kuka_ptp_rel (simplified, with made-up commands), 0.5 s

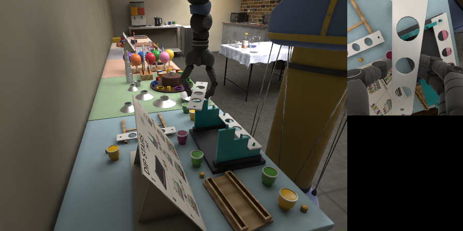R joints 96 44 -116 125 -70 -8 42, 582 -216 239, -1 -1 -100, -60 80 0, 49, tips 0 -36 176, 15 36 178, -15 35 178. Torso joints 880. Base. Camera 1147 303 543, -56 -68 -47, -76 65 -3

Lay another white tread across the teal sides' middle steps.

PTP_REL {A1 -1.36, A2 -9.59, A3 0.19, A4 2.43, A5 0.22, A6 -1.50, A7 -7.98}
GRIP(34.1)
SET_torso({t1 -11.6})
